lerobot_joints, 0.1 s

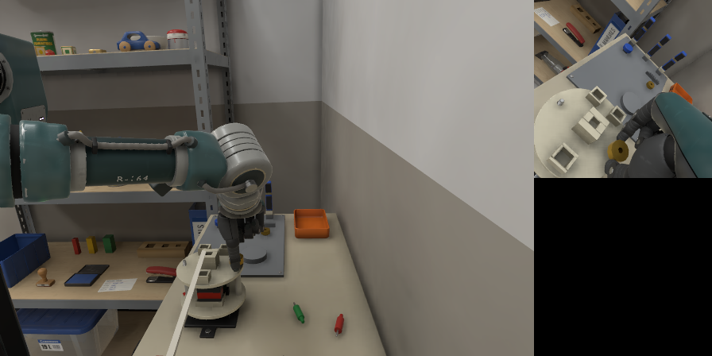R joints 51 73 -63 93 114 -65 -72, 467 -305 104, 1 -1 -100, 18 98 0, 14, tips 16 26 124, 15 64 126, 7 44 70, -10 41 61, -22 41 56. Torso joints 813. Base. Camera 389 -793 397, 26 92 -30, 96 -29 -4
{"j1.pos": 51.2, "j2.pos": 73.4, "j3.pos": -63.1, "j4.pos": 93.4, "j5.pos": 113.8, "j6.pos": -64.7, "j7.pos": -72.4, "grip.pos": 14, "thumb_x.pos": 16.4, "thumb_y.pos": 25.8, "thumb_z.pos": 124.3, "index_x.pos": 15.3, "index_y.pos": 64.4, "index_z.pos": 126.2, "middle_x.pos": 7.0, "middle_y.pos": 44.4, "middle_z.pos": 69.9, "ring_x.pos": -9.8, "ring_y.pos": 41.5, "ring_z.pos": 61.3, "little_x.pos": -21.7, "little_y.pos": 40.6, "little_z.pos": 55.6, "t1.pos": 813.1, "forward.pos": 0.0, "left.pos": 0.0, "turn_left.pos": 0.0}

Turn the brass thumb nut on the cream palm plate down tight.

{"j1.pos": 51.1, "j2.pos": 73.3, "j3.pos": -63.1, "j4.pos": 93.3, "j5.pos": 113.7, "j6.pos": -64.6, "j7.pos": -72.4, "grip.pos": 18, "thumb_x.pos": 10.8, "thumb_y.pos": 23.8, "thumb_z.pos": 123.7, "index_x.pos": 20.4, "index_y.pos": 65.8, "index_z.pos": 125.6, "middle_x.pos": 7.0, "middle_y.pos": 44.3, "middle_z.pos": 69.1, "ring_x.pos": -9.9, "ring_y.pos": 41.5, "ring_z.pos": 61.0, "little_x.pos": -21.2, "little_y.pos": 40.7, "little_z.pos": 55.1, "t1.pos": 813.1, "forward.pos": 0.0, "left.pos": 0.0, "turn_left.pos": 0.0}
